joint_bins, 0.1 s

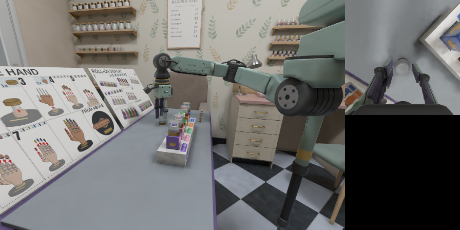R joints 71 99 -82 101 -80 96 -11, 699 -169 51, 0 0 -100, -67 74 0, 48. Torso joints 556. Base. Camera 497 505 263, 21 -94 -28, -97 -22 1

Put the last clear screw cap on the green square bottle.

128 128 128 128 128 128 128 101 128 128 128 128
